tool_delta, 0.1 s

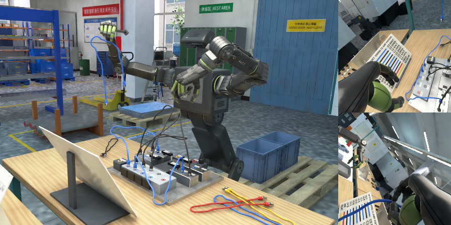R -282 16 1513, 2 74 -67, 31 -64 -70, 0, tips 17 34 107, 20 50 108, 7 45 63, -10 43 56, -22 42 51. L 66 205 1110, -2 97 23, 100 0 8, 33, tips 15 -23 125, 23 -71 126, 7 -71 125, -10 -41 66, -22 -39 59. Base. Camera 612, 1 23 97, 100 -3 0

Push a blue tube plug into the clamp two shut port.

R500500500t501507496i501492495m500500500r500500500l500500500 L500500500t500500500i501500500m500500499l500500500 B500500500
